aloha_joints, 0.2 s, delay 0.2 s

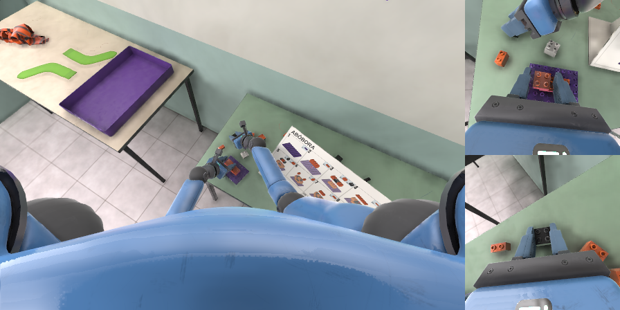R joints -16 10 62 30 -30 139, 593 -8 24, 60 44 -67, 59 -81 0, 31. L joints -20 -15 95 28 -39 141, 432 19 48, 53 -50 -68, -69 -73 0, 46. Torso joints 728. Base. Camera 90 0 891, 41 0 -91, 0 -100 0
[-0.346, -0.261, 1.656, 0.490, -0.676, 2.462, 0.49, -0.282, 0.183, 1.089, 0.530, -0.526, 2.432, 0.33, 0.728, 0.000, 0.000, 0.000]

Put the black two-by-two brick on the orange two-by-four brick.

[-0.327, -0.289, 1.752, 0.470, -0.744, 2.485, 0.59, -0.283, 0.149, 1.209, 0.463, -0.602, 2.511, 0.00, 0.728, 0.000, 0.000, 0.000]
